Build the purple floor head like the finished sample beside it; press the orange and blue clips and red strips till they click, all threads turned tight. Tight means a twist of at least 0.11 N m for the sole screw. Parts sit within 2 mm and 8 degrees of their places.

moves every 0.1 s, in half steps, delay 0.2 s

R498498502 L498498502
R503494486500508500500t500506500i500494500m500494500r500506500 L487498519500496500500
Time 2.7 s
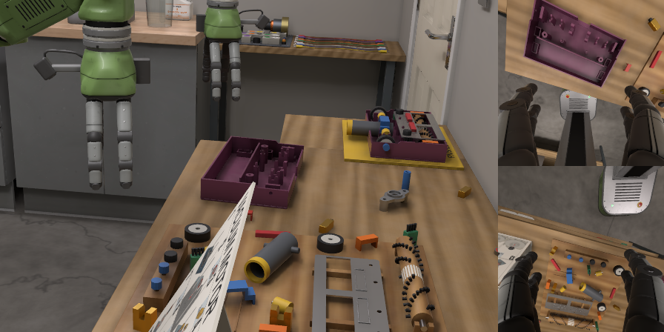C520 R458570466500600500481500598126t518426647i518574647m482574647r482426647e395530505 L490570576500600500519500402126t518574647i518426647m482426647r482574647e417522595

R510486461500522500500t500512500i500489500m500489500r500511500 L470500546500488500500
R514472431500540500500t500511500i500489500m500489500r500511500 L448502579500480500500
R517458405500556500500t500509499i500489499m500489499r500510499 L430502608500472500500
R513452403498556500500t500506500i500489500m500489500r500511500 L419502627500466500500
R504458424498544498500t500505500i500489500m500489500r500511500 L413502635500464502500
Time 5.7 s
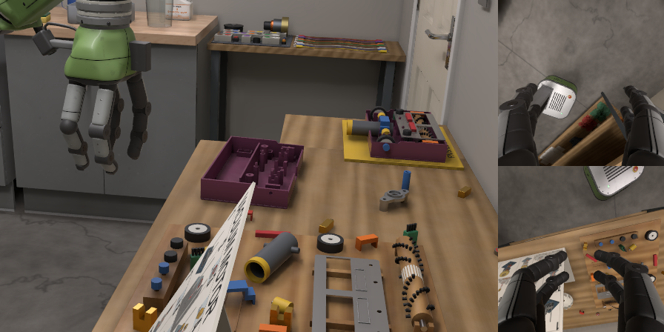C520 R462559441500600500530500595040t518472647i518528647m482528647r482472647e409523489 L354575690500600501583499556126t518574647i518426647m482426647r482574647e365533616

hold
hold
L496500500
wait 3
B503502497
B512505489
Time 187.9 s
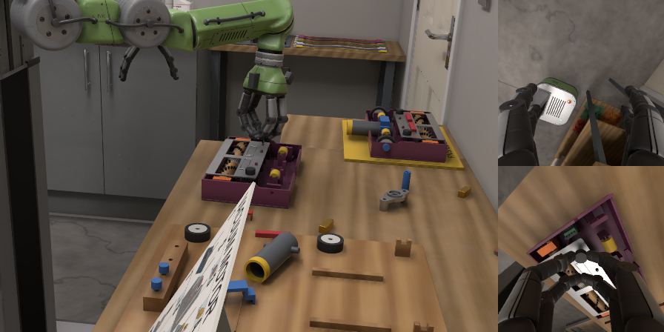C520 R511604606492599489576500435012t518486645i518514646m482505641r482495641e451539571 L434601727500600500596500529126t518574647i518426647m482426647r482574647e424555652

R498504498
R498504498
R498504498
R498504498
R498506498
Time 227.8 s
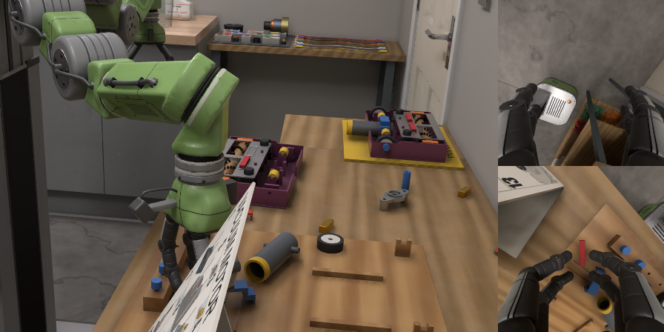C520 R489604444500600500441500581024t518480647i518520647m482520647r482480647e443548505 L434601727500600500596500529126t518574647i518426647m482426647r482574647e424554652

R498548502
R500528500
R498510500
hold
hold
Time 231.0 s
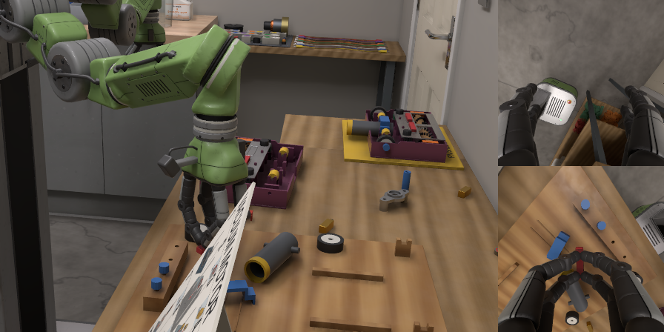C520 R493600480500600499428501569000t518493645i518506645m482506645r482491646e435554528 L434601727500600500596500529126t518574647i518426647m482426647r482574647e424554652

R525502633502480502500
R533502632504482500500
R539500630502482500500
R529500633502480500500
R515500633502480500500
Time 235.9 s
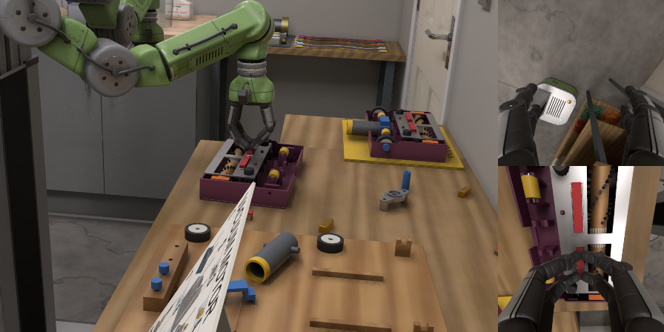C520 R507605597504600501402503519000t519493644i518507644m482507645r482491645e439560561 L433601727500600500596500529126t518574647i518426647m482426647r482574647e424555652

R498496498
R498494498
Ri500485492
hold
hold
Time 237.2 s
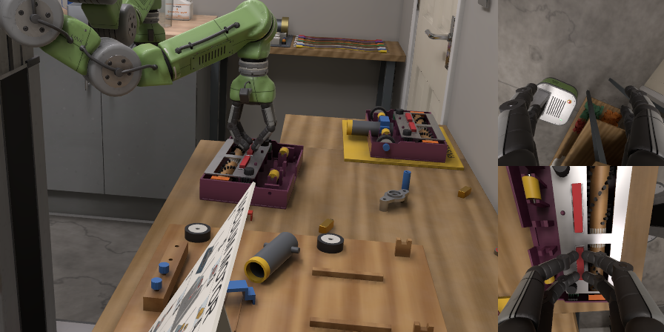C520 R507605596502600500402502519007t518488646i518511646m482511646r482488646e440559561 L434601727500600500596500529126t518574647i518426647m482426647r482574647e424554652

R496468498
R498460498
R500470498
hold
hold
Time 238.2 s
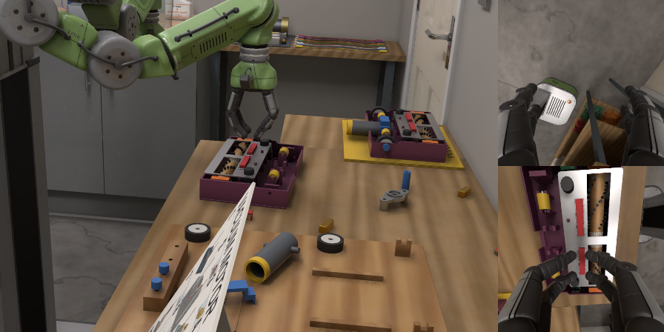C520 R507598589502600500402502521020t518482646i518518647m482518647r482482646e439557559 L434601727500600500596500529126t518574647i518426647m482426647r482574647e424554652

R503504364500510502500
R501504364500510502500
R501504364500510502500
R503504364498510500500
R505502364498510500500
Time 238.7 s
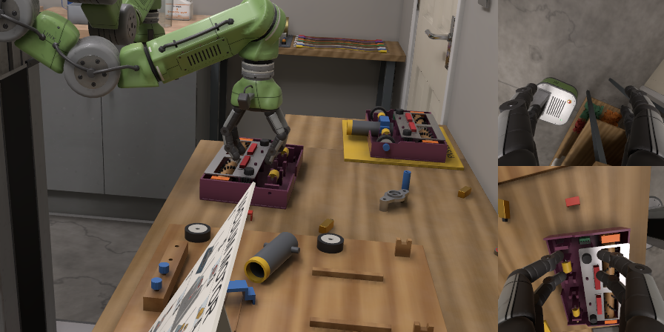C520 R508599554501600501405500530050t518467646i518533647m482532647r482467647e434557548 L434601727500600500596500529126t518574647i518426647m482426647r482574647e424554652

R503502362498510502500
R503504362498510502500
R503504364498510500500
R503502362498510500500
R503502364498510500500
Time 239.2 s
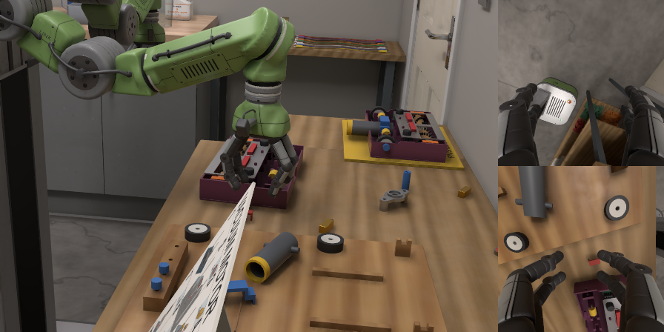C520 R510600518500600501408499538050t518467646i518533647m482533647r482467647e438555539 L434601727500600500596500529126t518574647i518426647m482426647r482574647e424554652

R503504364498510500500
R503504372498508500500
R503508398498508500500
R500512430498506500500
R500510464
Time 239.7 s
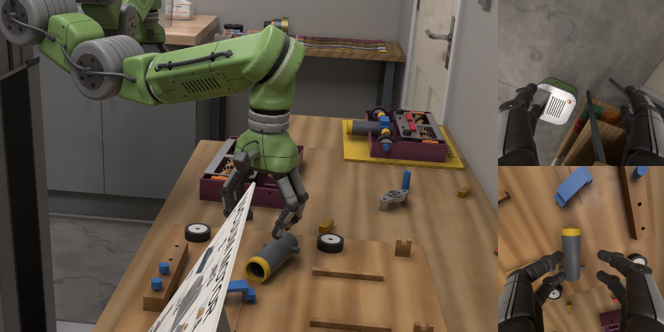C520 R511602484499600502411498546050t518467646i518533647m482533647r482467647e447551524 L434601727500600500596500529126t518574647i518426647m482426647r482574647e424554652

R499502490
hold
hold
hold
hold
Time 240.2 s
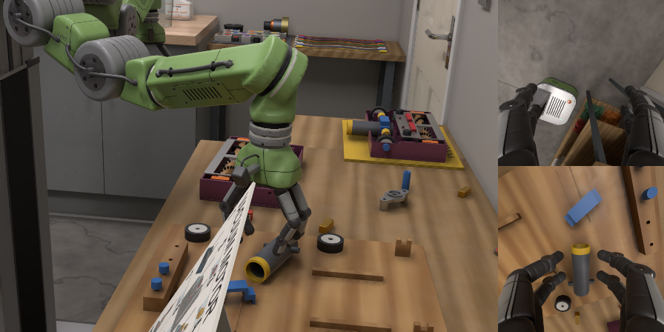C520 R511603480499600501412499547050t518467646i518533647m482533647r482467647e449551522 L434601727500600500596500529126t518574647i518426647m482426647r482574647e424554652

R500522502
R500542504500502500500
R498546504
R498538500
R498524500
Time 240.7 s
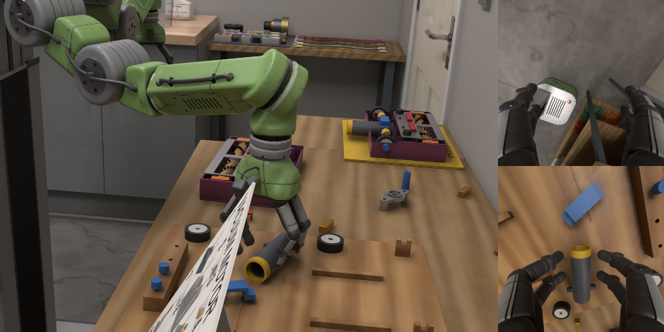C520 R511610480498600501412498548050t518467646i518533647m482533647r482467647e448554522 L434601727500600500596500529126t518574647i518426647m482426647r482574647e424554652

hold
hold
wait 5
Rt500505500i500494500m500494500r500505500
Rt500511500i500489500m500489500r500511500
R498500500t500511500i500488500m500488500r500512500
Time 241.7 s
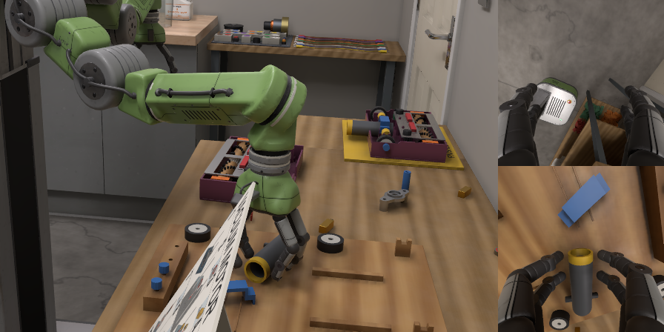C520 R511613480499600501412499548050t518467646i518533647m482533647r482467647e448555523 L434601727500600500596500529126t518574647i518426647m482426647r482574647e424554652

Rt500505500i500496500m500496500r500504500
Rt500509497i500484495m500484495r500515495
R498496502t500524489i500464482m500464482r500535483
R498478500t500536480i500450467m500450467r500549468
R498458500r500549469
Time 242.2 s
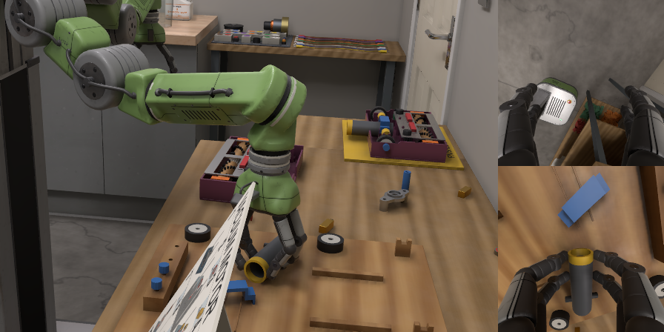C520 R511613480499600501412498548032t518476646i518524646m482524646r482476646e448555523 L434601727500600500596500529126t518574647i518426647m482426647r482574647e424554652

R498448500
R500446502r500548470
R500446506500494500500
R503450518498486500500
R513468553498468500500
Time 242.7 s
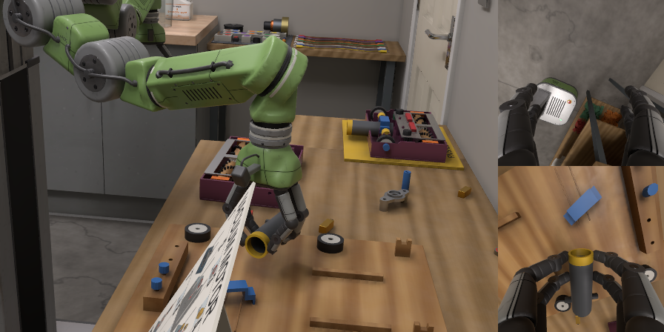C520 R511601481499600500411499546030t519477645i518523646m482523646r482477645e448551523 L434601727500600500596500529126t518574647i518426647m482426647r482574647e424554652

R525488595498450502500
R530498619496440502500
R533498626496436502500
R533498628496434502500
R533500626498434504500
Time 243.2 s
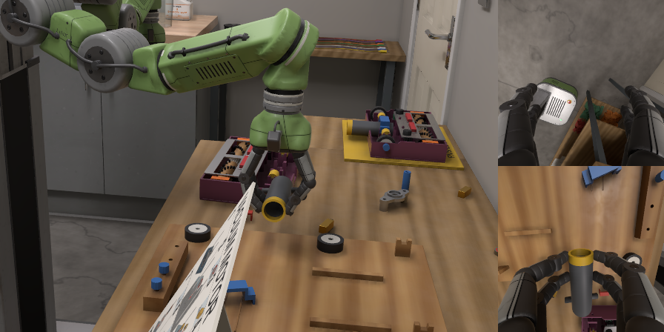C520 R518597505498600496400499503030t519477645i518523646m482523646r482477645e448550534 L434601727500600500596500529126t518574647i518426647m482426647r482574647e424554652

R533500626498434504500
R533498626498434504500
R533500626498434504500
R533500626498434506500
R533498626498434506500
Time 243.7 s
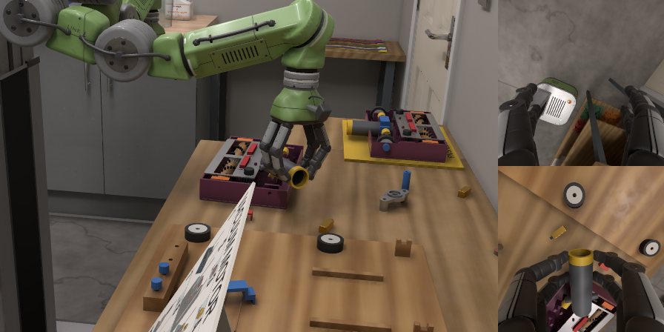C520 R527597539498600491417493444030t519477645i518523646m482523646r482477645e452547546 L434601727500600500596500529126t518574647i518426647m482426647r482574647e424554652

R533498626500434506500
R533500624500436508500
R530504617498438506500
R523516589500450504500
R513524555500464504500
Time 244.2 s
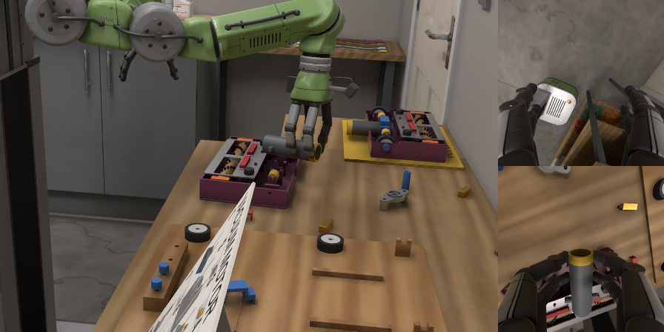C520 R536597573497599487465486407030t519477645i518523646m482523646r482477645e463540561 L434601727500600500596500529126t518574647i518426647m482426647r482574647e424554652

R505518524502480502500
hold
hold
hold
hold
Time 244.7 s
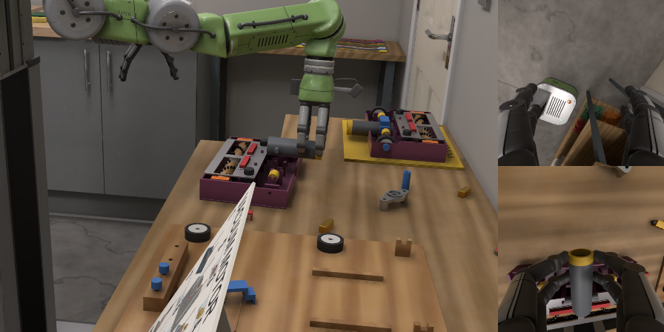C520 R538601581497599487482486403030t519477645i518523646m482523646r482477645e466540565 L434601727500600500596500529126t518574647i518426647m482426647r482574647e424554652

hold
hold
R500500496
hold
hold
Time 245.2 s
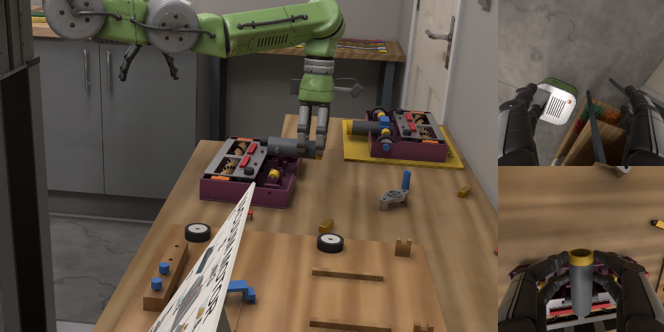C520 R538601581497599487482486403030t519477645i518523646m482523646r482477645e466540565 L434601727500600500596500529126t518574647i518426647m482426647r482574647e424554652

hold
R498514498
R498532498
R498538498
R498534500
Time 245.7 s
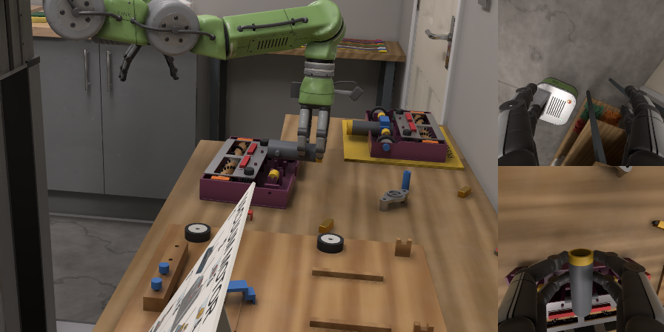C520 R538605581497599487482486403030t519477645i518523646m482523646r482477645e466541565 L434601727500600500596500529126t518574647i518426647m482426647r482574647e424554652

R498528500
R498522498
R498516498
R498512498
R498506498
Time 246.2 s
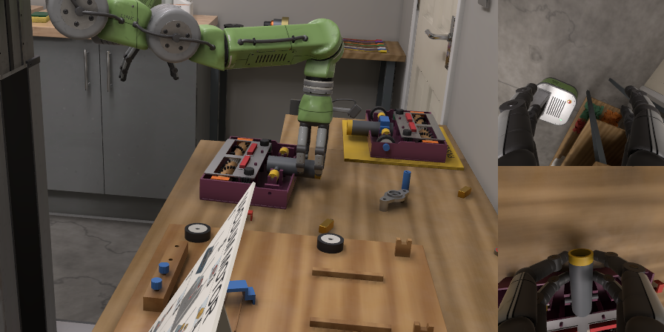C520 R538613581497599487482486403030t519477645i518523646m482523646r482477645e467544565 L434601727500600500596500529126t518574647i518426647m482426647r482574647e424554652

R498502498
hold
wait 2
Rt500527488i500460479m500461479r500538480
R498500498t500510497i500485496m500485496r500515496
Rt500499500i500500501m500500501r500500501
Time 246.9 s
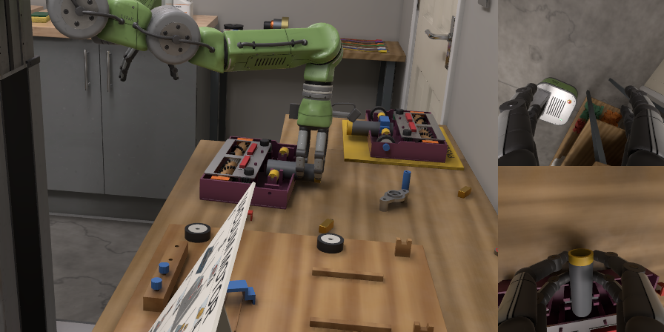C520 R538614581497599487482486403030t519477645i518524646m482523646r482477645e467544565 L434601727500600500596500529126t518574647i518426647m482426647r482574647e424554652

Rt500499500i500501500m500501500r500499500
Rt500499500i500501500m500501500r500499500
Rt500499499i500501499m500501499r500499499
Rt500497499i500503499m500503499r500497499
Rt500497499
